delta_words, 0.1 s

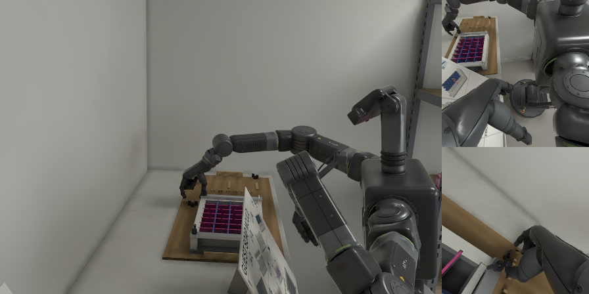R -84 607 1580, 0 100 0, -100 0 2, 30, tips 15 16 124, 15 78 125, 6 43 75, -10 40 66, -21 39 60. L 275 459 939, 55 81 -19, 10 -30 -95, 96, tips 15 12 123, 21 -106 124, 4 -106 125, -13 -107 122, -28 -104 102. Base. Camera 659, 1 25 97, 100 -4 0

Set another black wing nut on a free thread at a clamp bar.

R down 14 close 1t500500500i500500500m501500499r500500500l500500500 L right 0 B500500500
